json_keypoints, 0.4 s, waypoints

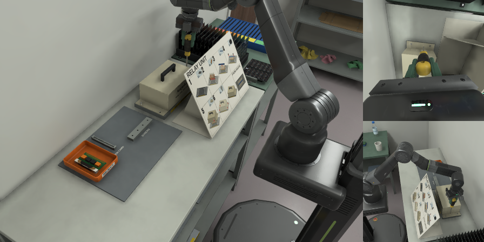R 664 -260 219, -1 0 -100, -98 -19 1, 31. Base. Camera 74 901 934, 34 -66 -68, -87 -50 5
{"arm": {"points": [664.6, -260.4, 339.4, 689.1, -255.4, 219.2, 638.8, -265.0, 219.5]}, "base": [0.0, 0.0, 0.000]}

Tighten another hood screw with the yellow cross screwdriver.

{"arm": {"points": [680.9, -260.5, 341.5, 691.2, -242.5, 221.4, 668.7, -277.6, 221.5]}}
